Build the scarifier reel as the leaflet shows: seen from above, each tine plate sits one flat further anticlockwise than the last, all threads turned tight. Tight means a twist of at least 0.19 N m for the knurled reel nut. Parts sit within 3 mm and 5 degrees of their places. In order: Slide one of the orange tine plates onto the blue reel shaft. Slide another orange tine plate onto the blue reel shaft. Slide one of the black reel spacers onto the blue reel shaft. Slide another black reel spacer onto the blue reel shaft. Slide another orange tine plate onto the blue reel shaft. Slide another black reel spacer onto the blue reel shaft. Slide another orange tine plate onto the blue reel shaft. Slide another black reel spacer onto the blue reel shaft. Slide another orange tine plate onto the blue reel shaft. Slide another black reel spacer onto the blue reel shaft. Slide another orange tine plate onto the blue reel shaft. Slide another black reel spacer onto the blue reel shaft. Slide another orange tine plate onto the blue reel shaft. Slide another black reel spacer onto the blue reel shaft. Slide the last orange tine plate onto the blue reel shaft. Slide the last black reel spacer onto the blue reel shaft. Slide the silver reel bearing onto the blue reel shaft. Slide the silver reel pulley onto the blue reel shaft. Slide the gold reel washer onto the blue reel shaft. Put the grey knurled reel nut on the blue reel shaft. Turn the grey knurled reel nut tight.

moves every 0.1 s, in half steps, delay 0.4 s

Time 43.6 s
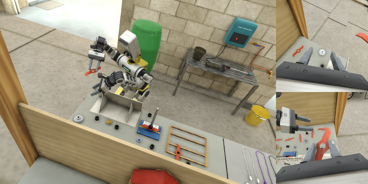C542 R455686497486568428402500519041e455684599 L461700459427568502502500600060e546702498

B484501416
B484501417
B484501418
B485501420
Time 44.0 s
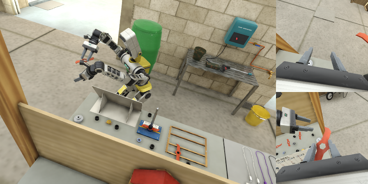C542 R435686527468568434410500544041e461684626 L430700489430568521528500596060e523702505

B485501421
B485501423
B486501425
B486501428
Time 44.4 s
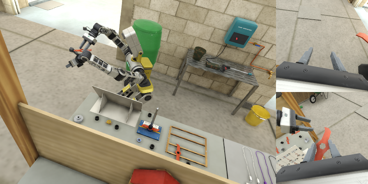C542 R423686561452568445425500566041e474684650 L409700525438568538552500586060e503702517

B487501431
B487501434
B488501437
L501500497 B489501440
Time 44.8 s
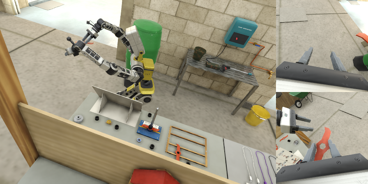C542 R421686594440568458442500582041e491684668 L398700563448568552571500571060e487702532

B490500444
B490500448
B490500452
B491501456
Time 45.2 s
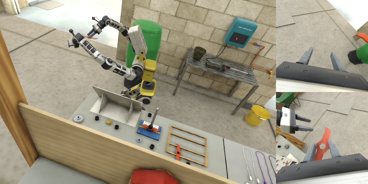C542 R425686622433568471461500592041e508684680 L396700596460568561584500555060e477702548

R501500497 B493501461
L499500498 B494500466
B494500470
R500498500 B495500474
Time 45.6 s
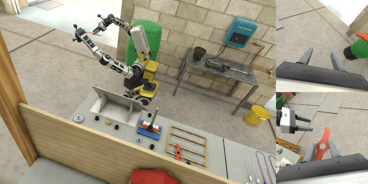C542 R432686644429568483476500597041e524684687 L399700623471568567592500540060e471702562

B496500479
L499500498 B497500485
R499500498 B498500490
B499500495
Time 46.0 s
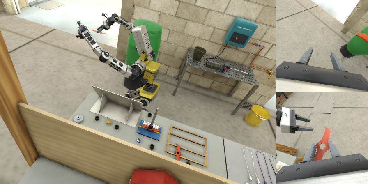C542 R439686657427568491487500599041e535684690 L404700640478568570595500530060e468702572

L499500498 B498500499
B492500502
B484500503
B475500504
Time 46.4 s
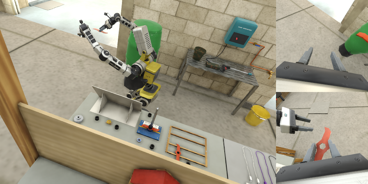C542 R442686663427568494492500600041e540684691 L407700647482568571597500525060e468702576

B466500506
B459499508
B453499509
B447500510
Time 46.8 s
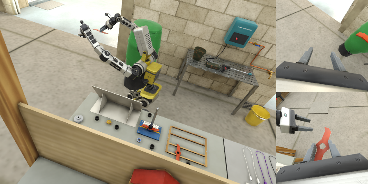C542 R445686661427568494492500600041e543684689 L409700645482568571597500525060e471702574

B442500511
B438499512
B434499513
B432499513
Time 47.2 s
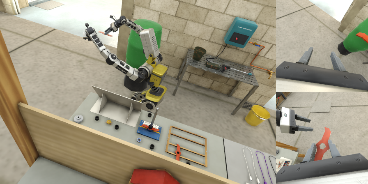C542 R459686650427568492490500599041e556684680 L424700633480568570596500527060e487702563

B432499513
B432499513
B433499513
B436500512
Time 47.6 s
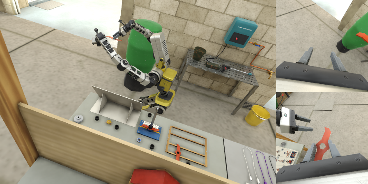C542 R482686633428568490486500599041e578684666 L448700615478568569595500531060e513702547

B439500511
B443499511
B449499510
B455500509
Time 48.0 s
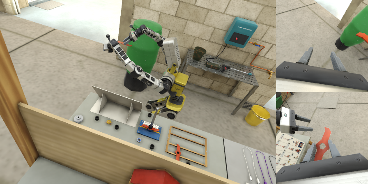C542 R508686614428568487482500598041e603684652 L475700595475568569594500535060e543702530

B462500507
B469500506
B477500504
B486500503
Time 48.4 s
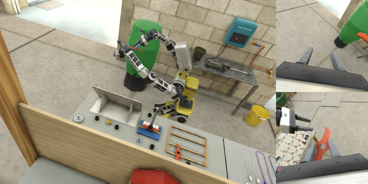C542 R531686600428568484479500598041e624684641 L498700580472568568593500538060e568702517

B494500502
B500500504
B501500511
B501500521
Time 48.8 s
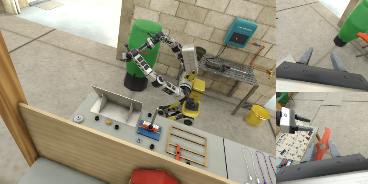C542 R544686592429568483477500597041e636684635 L511700571471568567592500540060e582702510

B501500531
R501500497 L501500497 B501500540
B501500548
R501498497 L501500497 B501500554
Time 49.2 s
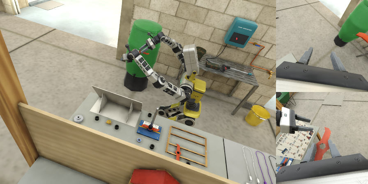C542 R544686590429568482475500597041e636684634 L512700568470568566591500541060e584702508

R501498497 L501500497 B501500561
B502500567
B502500571
R500500500 B503500574
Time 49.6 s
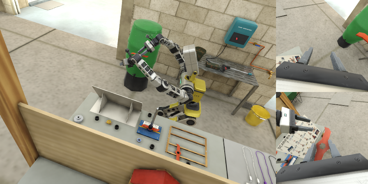C542 R541686573432568474464500593041e627684628 L512700548462568562586500552060e591702497

B503500577
B503500579
L502500499 B502501580
B502501579
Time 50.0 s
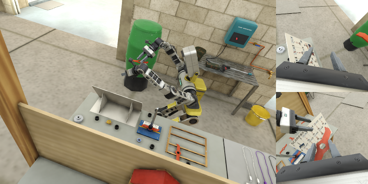C542 R541686545439568460446500584041e614684616 L518700514450568554573500568060e606702480

B502500577
B502500574
B502500570
B502500565
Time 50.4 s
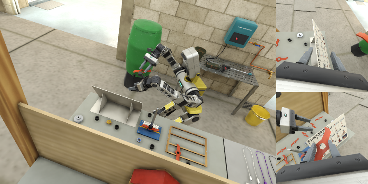C542 R549686512450568447427500568041e602684598 L533700476439568540555500584060e627702464

B502500559
L498500501 B502500552
L498500501 B502500545
B501500537
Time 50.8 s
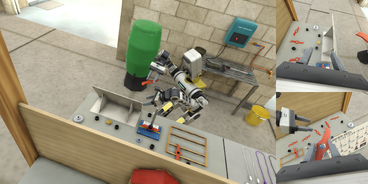C542 R563686483464568437413500550041e595684580 L557700445431568525534500594060e650702455

B501500528
R499498503 L498498501 B501500519
R497500502 L497500502 B500500510
R497500502
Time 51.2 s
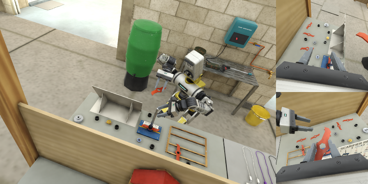C542 R577686465474568432406500535041e593684565 L577700426428568513518500598060e667702451

hold
hold
hold
hold
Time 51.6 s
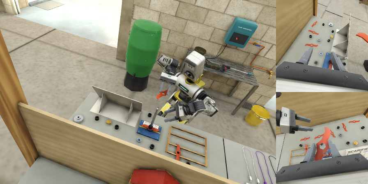C542 R583686459479568430404500529041e592684560 L585700420427568509512500599060e674702451

R500520500 L500518500
R500544500 L500538500
R498572497 L499566498
R498594497 L500586500
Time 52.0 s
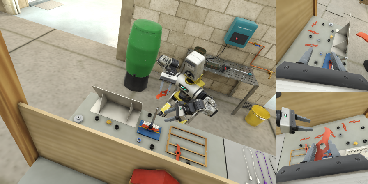C542 R583686459479568430404500529041e592684560 L585700420427568509512500599060e674702451

R498600497500498500500 L500598500
R499594498 L500600500
R500572500 L500600500
R500548500 L502600499
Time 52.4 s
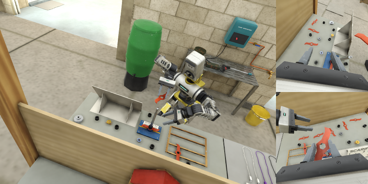C542 R583698459479568430404500529041e587686563 L585711420428568508512500599060e679707446

R500524500 L500598500
R500508500 L500598500500498500500
L500600500
L500600500e516538495
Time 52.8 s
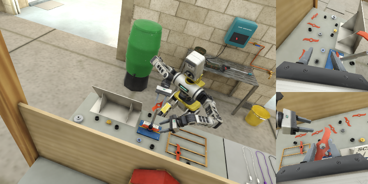C542 R583717458479568430404500528041e580691566 L585733420427568508512500599060e687720440

L500600500e510538496
L500598500e506538499
L500590500e504534500
Re503496501 L500574500
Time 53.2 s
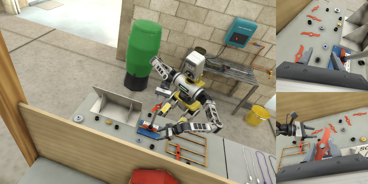C542 R583719458479568430404500528041e579692567 L585756420427568508511500599060e692730438

L502554499
L500532500
L500518500
hold
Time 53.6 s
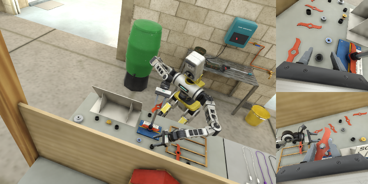C542 R583719458479568430404500528041e579693566 L585776420427568508511500599060e694738437

hold
hold
Re493512497
Re481534488
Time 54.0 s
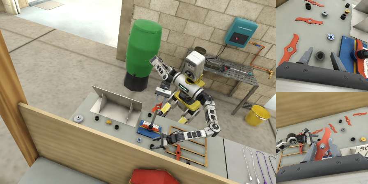C542 R583719458479568430404500528041e579692567 L585783420427568508511500599060e693741437

R500500500e475550483
Re476554480
Re481556477
Re486556474
Re490558473
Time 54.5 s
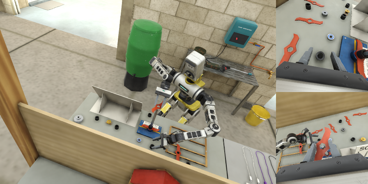C542 R583719458479568430404500528041e577695566 L585783420427568508511500599060e693741437

Re495556470
Re500556469
Re506556468
Re513556464
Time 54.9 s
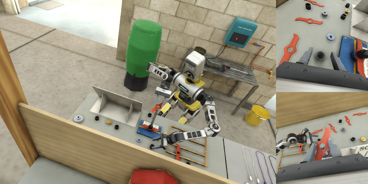C542 R583719458480568430404500528041e573707561 L585783420427568508511500599060e693741437

Re516554466
Re521548466
Re525546465
R500500500e520532476
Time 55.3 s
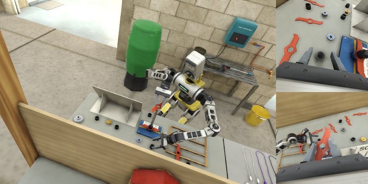C542 R583719458480568430404500528041e573720554 L585783420427568508511500599060e693741437

Re510514489
hold
hold
hold
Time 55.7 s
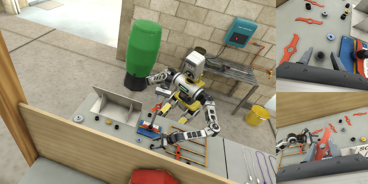C542 R583719458480568430404500528041e577731546 L585783420427568508511500599060e693741437

R502518499 L500520500
R503540498 L502538499
R501558497 L502542499
R501564497 L500532500
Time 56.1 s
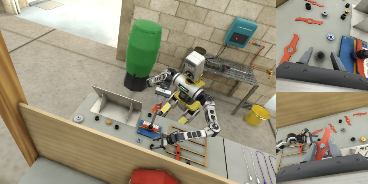C542 R583719458479568430404500528041e579733545 L585783420427568508511500599060e693741437

R500560500 L500518500
R500552500 L500506500
R501558502
R500570500
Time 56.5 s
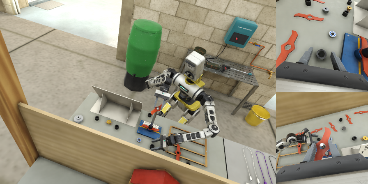C542 R583726458479568430404500528041e577739546 L585789420427568508511500599060e693744438

R499586498e501562521
R500596500
R500602500
R500600500
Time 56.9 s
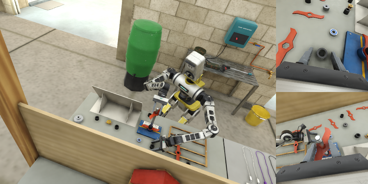C542 R583739458479568430404500528041e576748549 L585791420427568508511500599060e693745438

R500588500
R500570500
R500548500
R500530500
